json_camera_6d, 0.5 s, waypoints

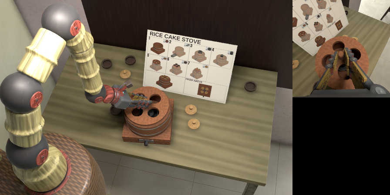R -7 17 1634, 67 13 73, 42 74 -52, 21. Base. Camera 2368, -8 -53 -85
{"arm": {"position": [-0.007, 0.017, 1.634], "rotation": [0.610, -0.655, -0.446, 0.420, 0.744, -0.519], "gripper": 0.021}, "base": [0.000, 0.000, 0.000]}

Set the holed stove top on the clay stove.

{"arm": {"position": [-0.007, 0.023, 1.635], "rotation": [0.615, -0.653, -0.442, 0.423, 0.746, -0.514], "gripper": 0.012}, "base": [0.000, 0.000, 0.000]}
